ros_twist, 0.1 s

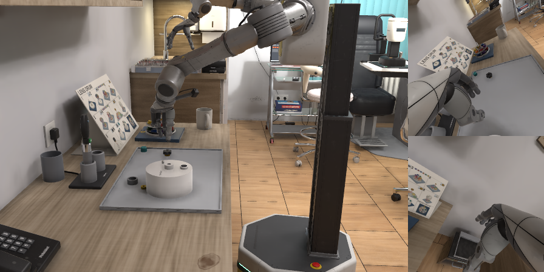R 633 -295 380, 0 0 -100, 100 -8 0, 104, tips 9 -10 133, 25 112 135, 7 113 135, -11 113 131. L 498 480 152, -2 -4 -100, -58 81 -2, 38, tips 14 -24 134, 25 -78 136, 7 -78 135, -11 -43 71. Base. Camera 117 1794 574, 18 -94 -30, -98 -19 1

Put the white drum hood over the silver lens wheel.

right_twist: {linear: {x: 0.000, y: 0.000, z: 0.000}, angular: {x: 0.00, y: 0.00, z: 0.00}}
right_gripper: {position: 0.104}
right_thumb: {thumb_x: 0.000, thumb_y: 0.000, thumb_z: 0.000}
right_index: {index_x: 0.000, index_y: 0.000, index_z: 0.000}
right_middle: {middle_x: 0.000, middle_y: 0.000, middle_z: 0.000}
right_ring: {ring_x: 0.000, ring_y: 0.000, ring_z: 0.000}
left_twist: {linear: {x: -0.072, y: 0.220, z: -0.027}, angular: {x: 0.06, y: -0.06, z: -0.11}}
left_gripper: {position: 0.038}
left_thumb: {thumb_x: 0.000, thumb_y: 0.000, thumb_z: 0.000}
left_index: {index_x: 0.000, index_y: 0.000, index_z: 0.000}
left_middle: {middle_x: 0.000, middle_y: 0.000, middle_z: 0.000}
left_ring: {ring_x: 0.000, ring_y: 0.000, ring_z: 0.000}
cmd_vel: {linear: {x: 0.000, y: 0.000}, angular: {z: 0.00}}
